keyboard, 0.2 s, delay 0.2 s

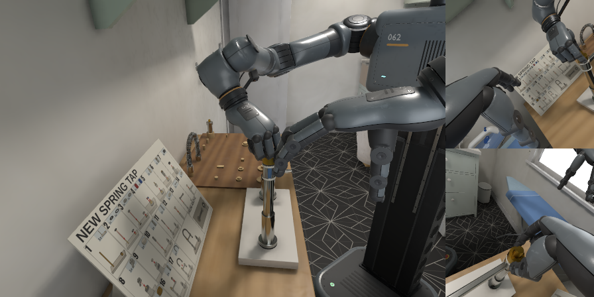R 86 280 541, 20 97 12, 48 1 -88, 13, tips 16 25 123, 25 66 125, 6 44 71, -13 41 63. L 128 184 298, -24 97 10, 89 26 -38, 96, tips 17 13 122, 29 -106 123, 6 -107 125, -18 -107 121. Base. Camera 570, -3 42 91, 100 6 0

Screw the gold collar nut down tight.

R> a1 w2 e20 x13 thumb 1 6 -2 index 0 -6 -2 middle 0 0 -1 ring 0 0 -2
